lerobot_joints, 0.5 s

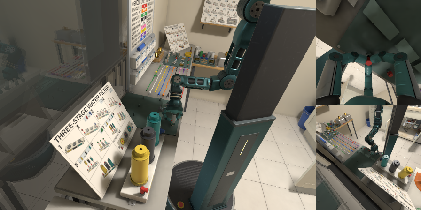R joints -70 -5 95 40 -91 89, 103 276 19, 0 0 -100, 95 -32 0, 11, tips 0 -13 135, 12 7 135, -12 7 135. Torso joints 839. Base. Camera -634 664 697, 77 -30 -56, -31 -95 9
{"j1.pos": -70.3, "j2.pos": -4.5, "j3.pos": 94.6, "j4.pos": 40.1, "j5.pos": -90.8, "j6.pos": 89.4, "grip.pos": 8, "thumb_x.pos": 0.0, "thumb_y.pos": -13.3, "thumb_z.pos": 134.7, "index_x.pos": 12.3, "index_y.pos": 7.1, "index_z.pos": 135.1, "middle_x.pos": -12.4, "middle_y.pos": 7.2, "middle_z.pos": 135.1, "t1.pos": 838.6, "forward.pos": 0.0, "left.pos": 0.0, "turn_left.pos": 0.0}

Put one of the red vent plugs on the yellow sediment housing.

{"j1.pos": -70.3, "j2.pos": -4.8, "j3.pos": 98.4, "j4.pos": 40.2, "j5.pos": -93.5, "j6.pos": 91.7, "grip.pos": 0, "thumb_x.pos": 0.0, "thumb_y.pos": -10.3, "thumb_z.pos": 132.9, "index_x.pos": 7.3, "index_y.pos": 4.1, "index_z.pos": 132.1, "middle_x.pos": -7.4, "middle_y.pos": 4.1, "middle_z.pos": 132.1, "t1.pos": 838.6, "forward.pos": 0.0, "left.pos": 0.0, "turn_left.pos": 0.0}
